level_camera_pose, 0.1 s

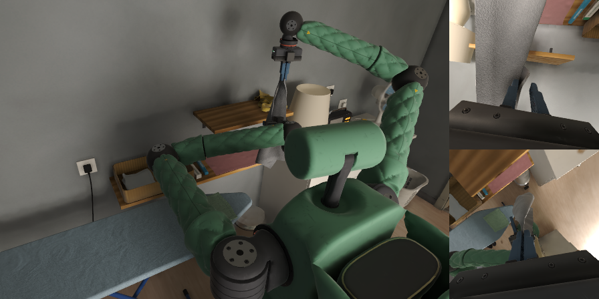R 262 374 1184, 0 100 0, 98 0 18, 3. L 221 581 1165, -28 28 92, -96 -6 -27, 24. Base. Camera 975, 2 53 85, 100 -4 0
R565593546500600500598500518003 L555645541472528592404494473024 B500500500

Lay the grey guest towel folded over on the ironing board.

R565593546500600500598500517000 L555645541472528592404494473000
